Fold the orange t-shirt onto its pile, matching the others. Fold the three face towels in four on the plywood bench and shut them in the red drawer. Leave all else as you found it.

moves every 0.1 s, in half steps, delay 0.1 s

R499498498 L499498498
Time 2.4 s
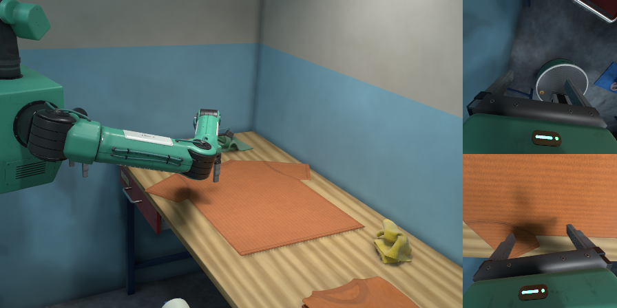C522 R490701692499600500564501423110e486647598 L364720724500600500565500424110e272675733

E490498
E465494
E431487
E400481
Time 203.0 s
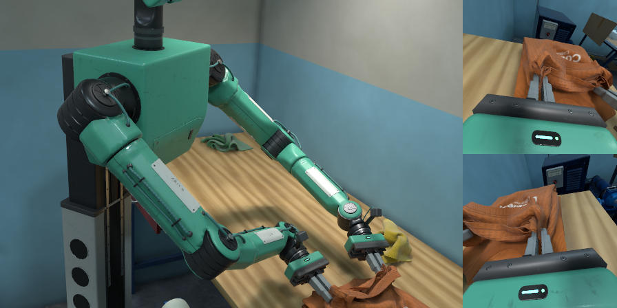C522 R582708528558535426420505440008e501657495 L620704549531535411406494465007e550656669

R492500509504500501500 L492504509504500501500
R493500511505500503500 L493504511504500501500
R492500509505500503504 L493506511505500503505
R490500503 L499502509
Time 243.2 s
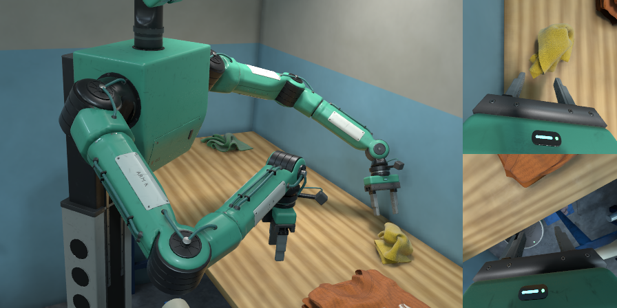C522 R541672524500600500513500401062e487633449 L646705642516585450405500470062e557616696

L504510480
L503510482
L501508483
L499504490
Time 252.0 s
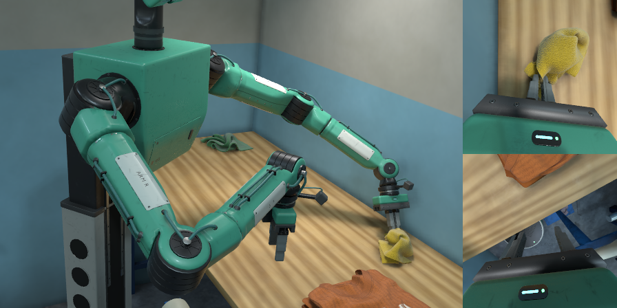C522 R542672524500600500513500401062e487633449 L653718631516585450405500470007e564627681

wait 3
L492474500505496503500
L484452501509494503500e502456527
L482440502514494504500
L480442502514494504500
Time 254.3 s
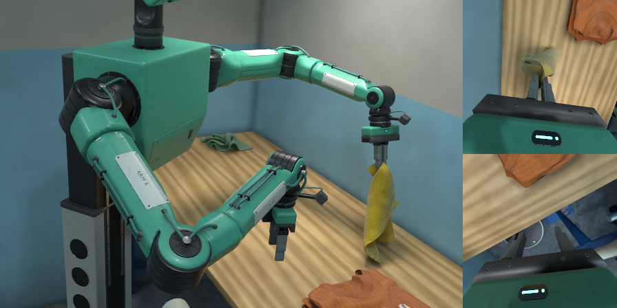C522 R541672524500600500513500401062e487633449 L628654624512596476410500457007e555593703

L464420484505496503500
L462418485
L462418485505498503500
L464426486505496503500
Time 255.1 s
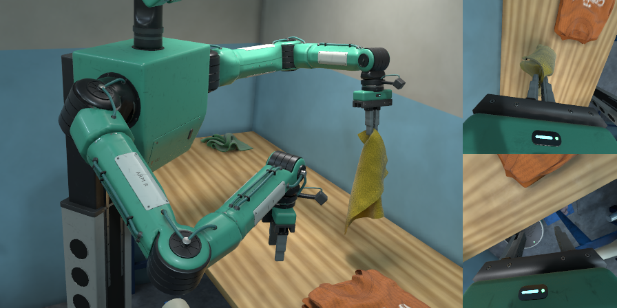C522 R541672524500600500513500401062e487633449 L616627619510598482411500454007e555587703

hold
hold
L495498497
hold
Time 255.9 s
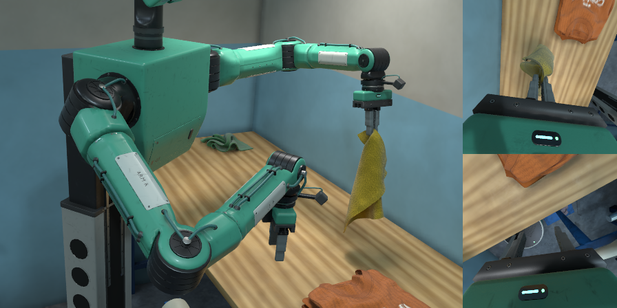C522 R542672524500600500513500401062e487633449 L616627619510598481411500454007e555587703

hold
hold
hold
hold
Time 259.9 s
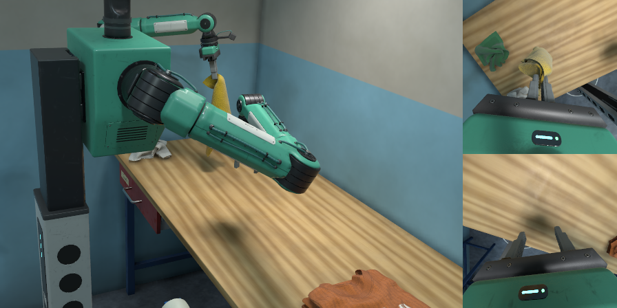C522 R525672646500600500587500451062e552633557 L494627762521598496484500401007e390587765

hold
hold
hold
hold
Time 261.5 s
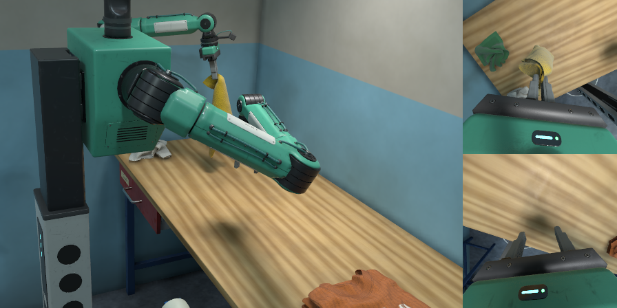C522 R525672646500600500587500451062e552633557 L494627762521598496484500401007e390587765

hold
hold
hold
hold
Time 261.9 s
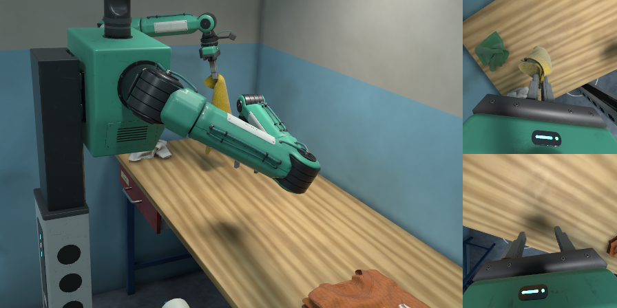C522 R525672646500600500587500451062e552633557 L494627762521598496484500401007e390587765

hold
hold
hold
hold
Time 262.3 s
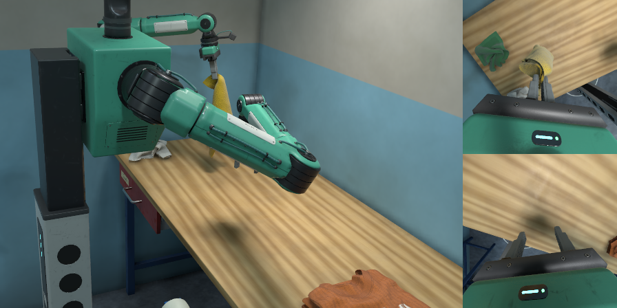C522 R525672646500600500587500451062e552633557 L494627762521598496484500401007e390587765

hold
hold
hold
hold
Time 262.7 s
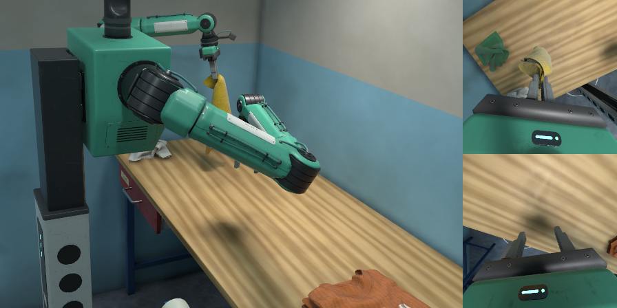C522 R525672646500600500587500451062e552633557 L494627762521598496484500401007e390587765

hold
hold
hold
hold
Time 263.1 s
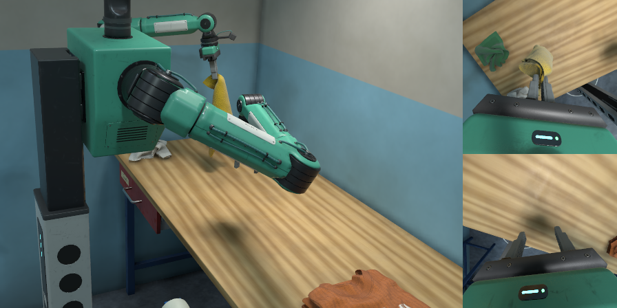C522 R525672646500600500587500451062e552633557 L494627762521598496484500401007e390587765

hold
hold
hold
hold
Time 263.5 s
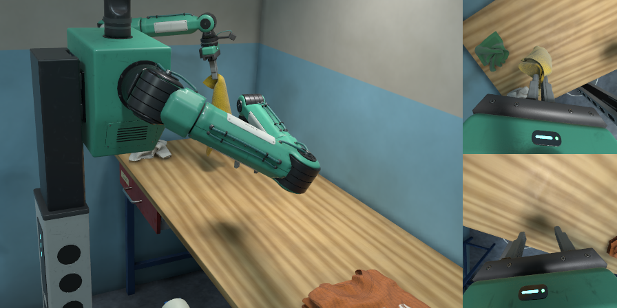C522 R525672646500600500587500451062e552633557 L494627762521598496484500401007e390587765

hold
hold
hold
hold
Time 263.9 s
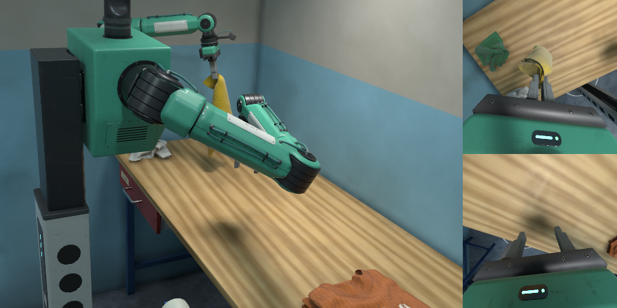C522 R525672646500600500587500451062e552633557 L494627762521598496484500401007e390587765

R504494488506494501500 L506496485502514501500
R510490481514486503500 L510494472503528499500
R513490475517482502500 L514492464503532499500
R511490474517484502500 L513492466504532502500
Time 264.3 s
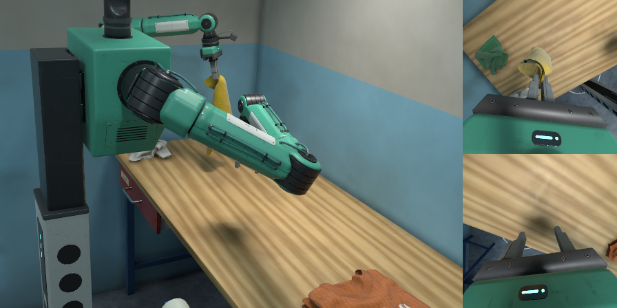C522 R526671644499600505589503455062e552632553 L495627760520598495473501404007e392587765

R510490476517484502500 L512494468504534502500
R512490477516484504503 L512496468503536499500
R512490477516482504500 L512494468503536499500
R512488477517482502500 L512494468502534501500
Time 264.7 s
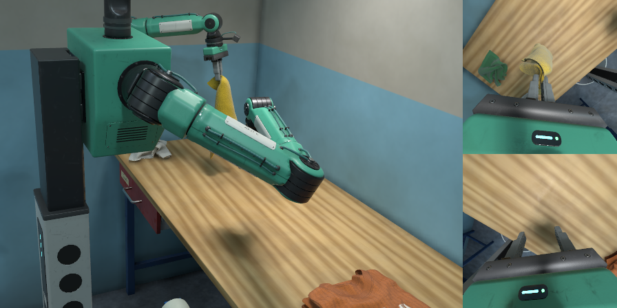C522 R529669639496599517594509467065e551631540 L498626753518598493451502413007e396587766

R512488477517484502500 L512494468502534501500
R512490477516484504500 L512494468503536499500
R512490477516484504500 L512492468503536499500e530492500
R510490476517484502503 L512492468504536500500
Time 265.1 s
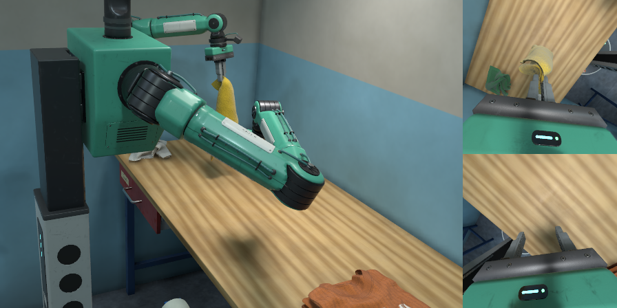C522 R532667635491596528597514481065e549630528 L501625747515598490430503428007e401588766

R512490477517484502500 L514494469504534500500
R512490477516482504500 L512494468502534501500
R512490477516482504500 L511494470502534501500
R512490477517484502500 L511494470503534499500
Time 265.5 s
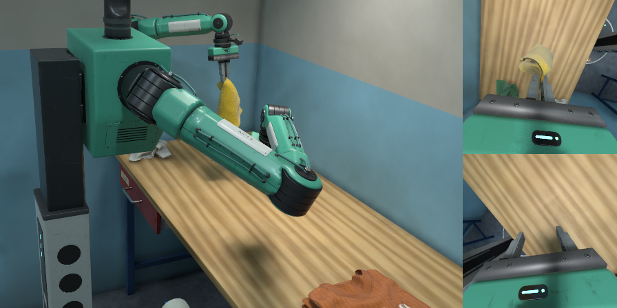C522 R535665630485591538598518496068e546628517 L504624741512599489414504449007e407586766

R510490476517484502500 L511496470503534499500
R509488478516484504503 L512494468502536501500
R511490479516484504500 L512494468502536501500
R513490480517484502500 L512496468503534499500
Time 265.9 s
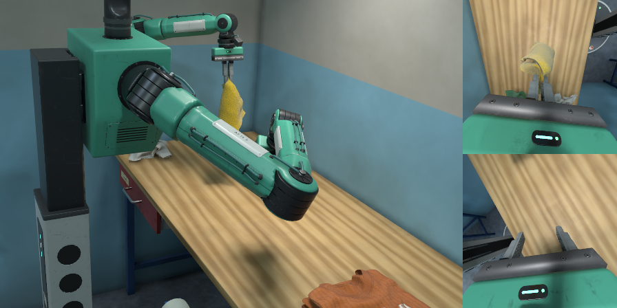C522 R538663626478586546598519510069e542625507 L507624735509599488404505472007e414586766

R506490489517488502500 L510496467504534500500e534492495
R502490501517492502500 L510494464504536500500
R502490505517494502500 L510496464504538497500
R502492505518494500500 L509498462504538497500
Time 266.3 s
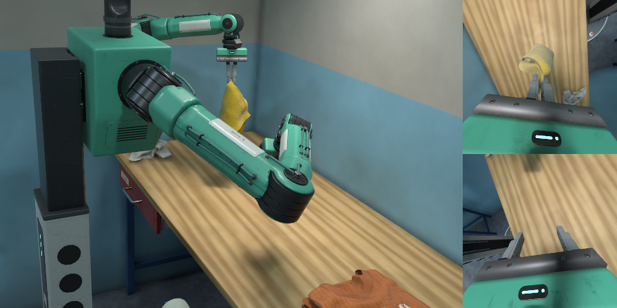C522 R540661624472579554596519521071e539624502 L510623728505599488400505497007e420585765

R501490507518496500500 L509496462503536499500
R499490506517496502500 L510496460503536499500
R502490505517494502500 L511496463503536499500
R502490505518494500500 L511496463504538500500
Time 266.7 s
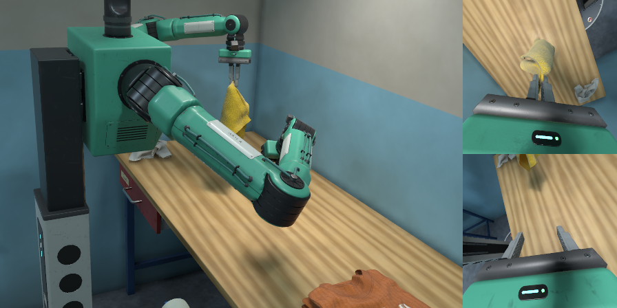C522 R540659625469571563595517527071e536625499 L512623720503599490403506524007e427585763

R502490505518496500500 L509496462505538498500e538492488
R502490505515496501500 L509496462504536497500e536490487
R501490507515494501500 L508494463503536499500
R501490507518494500500 L510496464503536499500
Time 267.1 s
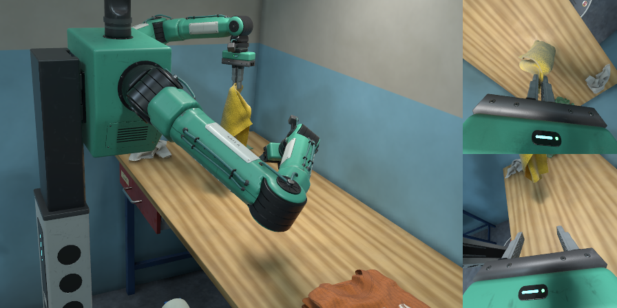C522 R542658626466563570594514532071e535627497 L515622712501600492413505549007e434584761

R501490507518496500500 L510496464503536499500
R501490507517496502500 L509496462503538499500
R499490506517494502500 L509496462504538497500
R502490505518494500500 L508498463504536497500
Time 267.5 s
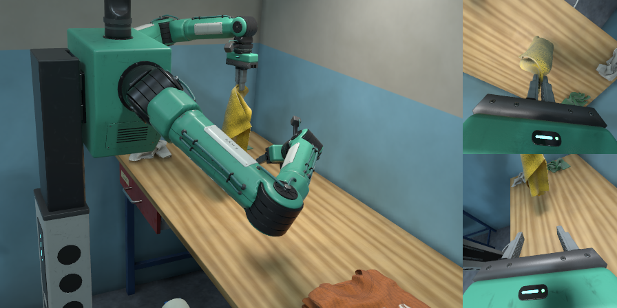C522 R542656628463553576592510538071e533629497 L518622704500600494430504571007e442584758

R501490507518496500500 L508496463503536499500
R501488507517496502500 L510496464503536499500
R501490507517494502500e495516509 L511496463503536499500e535490480
R501490507518494500500 L508496463504538497500
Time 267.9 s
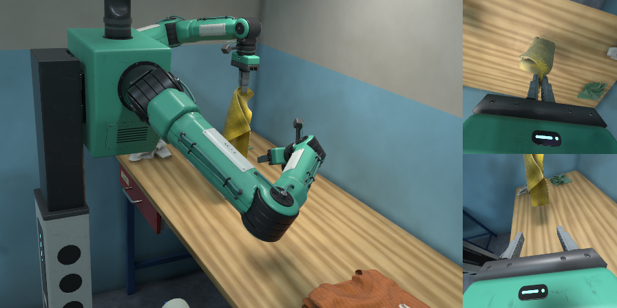C522 R543654629460543581591506542071e531633497 L520621696500600497451502587007e449583755

R501490507518496500500 L508496463504538497500
R501490507515496501500 L507496465503534499500
R500492504509498500500 L504496480503520499500
hold
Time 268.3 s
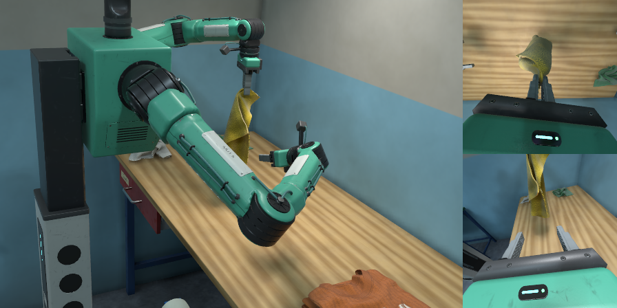C522 R544652631456532584589501546071e529637499 L523621688500600500475500597007e456582751

L497498501500502500500
R496498500
hold
hold
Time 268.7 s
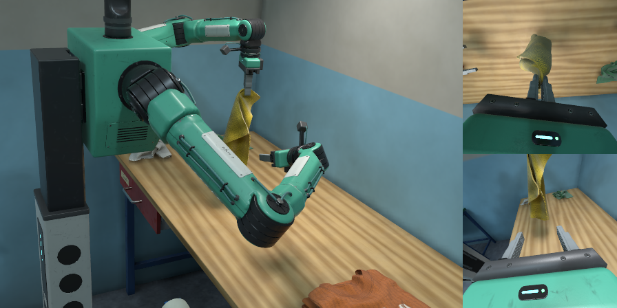C522 R544652631457531585589500546071e529637499 L523621687500600500478500598007e457582751

R497498501 L495500502
R496500503500498500500 L493500505
hold
R496498503
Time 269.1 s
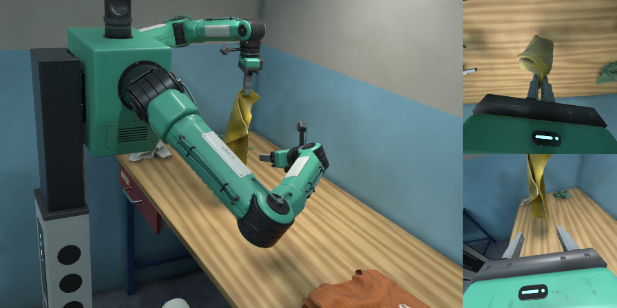C522 R544652631456531584589500546071e529637499 L523621688500600500478500598007e456582751

hold
hold
hold
hold
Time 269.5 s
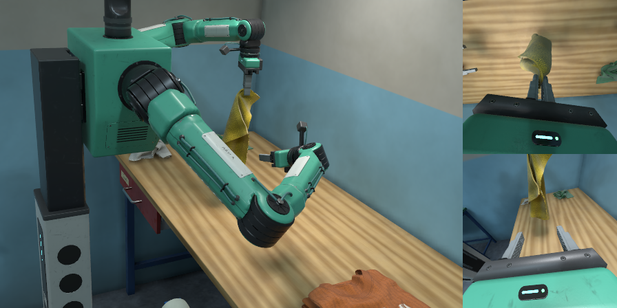C522 R544652631456531584589500546071e529638500 L523621688500600500478500598007e456582751

hold
hold
hold
hold
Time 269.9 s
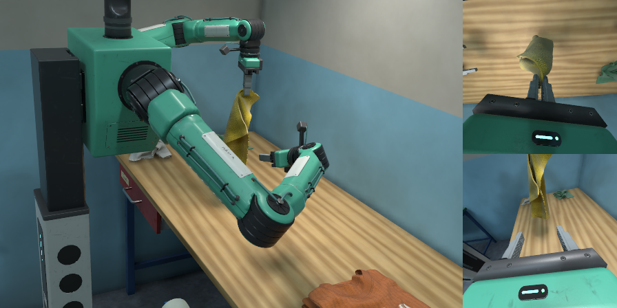C522 R544652631456531584589500546071e529638500 L523621688500600500478500598007e456582751

hold
hold
hold
hold
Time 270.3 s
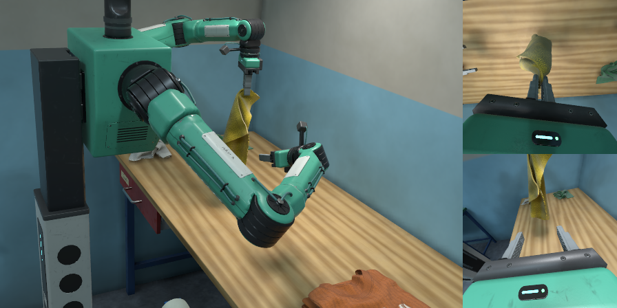C522 R544652631456531584589500546071e529638500 L523621688500600500478500598007e456582751

hold
hold
hold
hold
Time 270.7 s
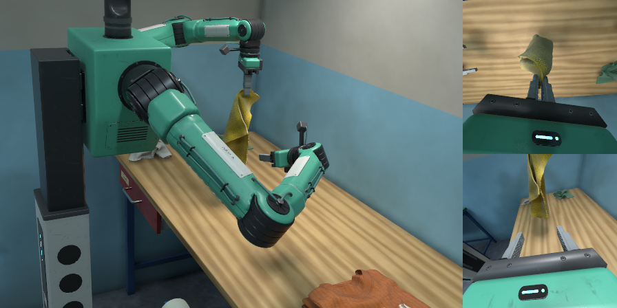C522 R544652631456531584589500546071e529638500 L523621688500600500478500598007e456582751

hold
hold
hold
hold
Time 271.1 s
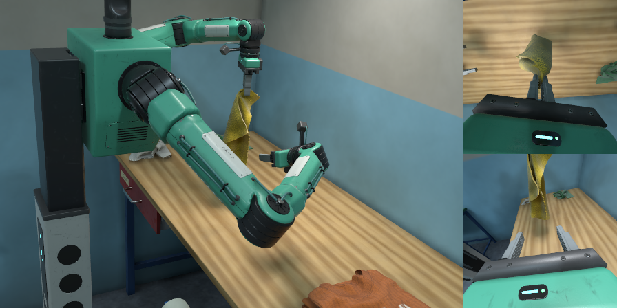C522 R544652631456531584589500546071e529638500 L523621688500600500478500598007e456582751

hold
hold
hold
hold
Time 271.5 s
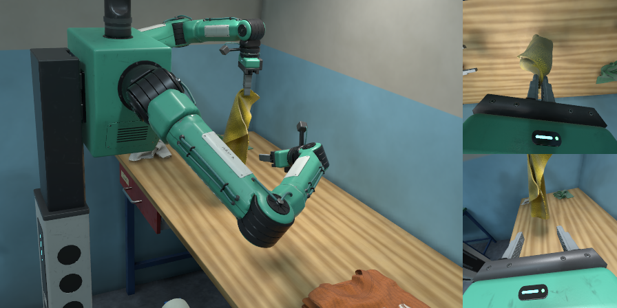C522 R544652631456531584589500546071e529638500 L523621688500600500478500598007e456582751

hold
hold
hold
hold
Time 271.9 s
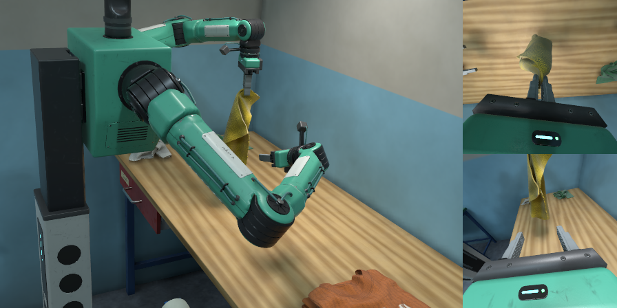C522 R544652631456531584589500546071e529638500 L523621688500600500478500598007e456582751

hold
hold
hold
hold
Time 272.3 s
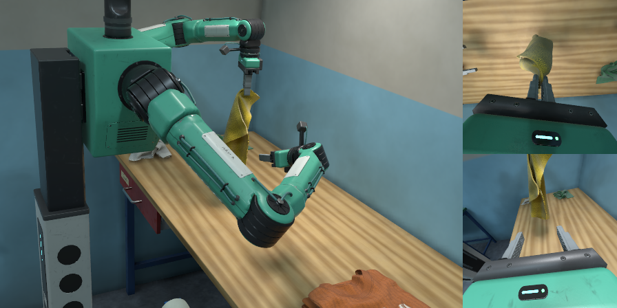C522 R544652631456531584589500546071e529638500 L523621688500600500478500598007e456582751

hold
hold
hold
hold
hold
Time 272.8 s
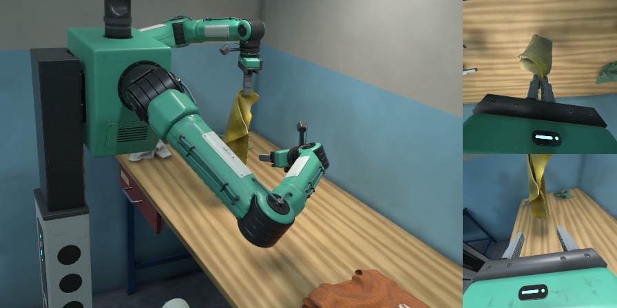C522 R544652631456531584589500546071e529638500 L523621688500600500478500598007e456582751

hold
hold
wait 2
R483492523500496500491
R473486547498492499483
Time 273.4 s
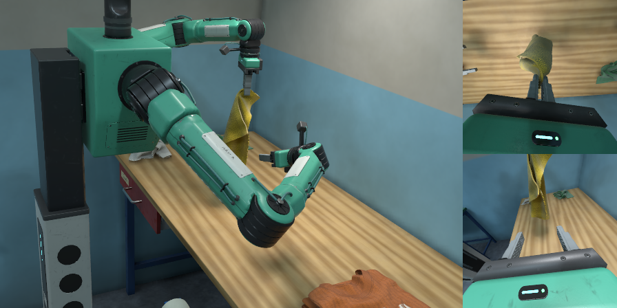C522 R544652631456531584588500547071e529638500 L523621688500600500478500598007e456582751

R467484559498490499500
R467484559498488499492e532512560
R468484558498488499500
R469482556499490497492
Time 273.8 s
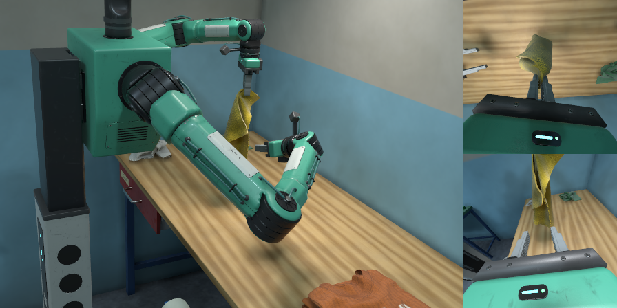C522 R537649644449532580584500554046e535641510 L523621688500600500478500598007e456582751

R467482555499490497500
R467484555498488499492
R469484556498488499500
R472484553498490499500e523500564
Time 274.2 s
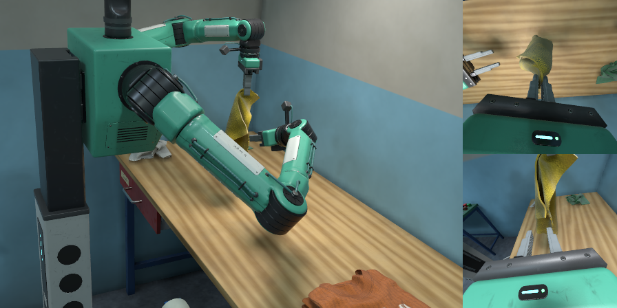C522 R531645656443533575579500561030e540643523 L523621688500600500478500598007e456582751

R481490533
hold
R497498496501500498500
hold
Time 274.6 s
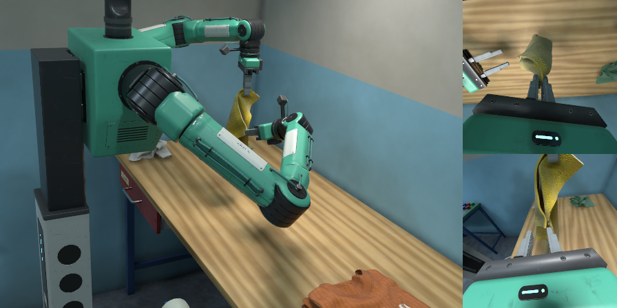C522 R528644662440534573577500564030e543643532 L523621688500600500478500598007e456582751

hold
hold
hold
hold
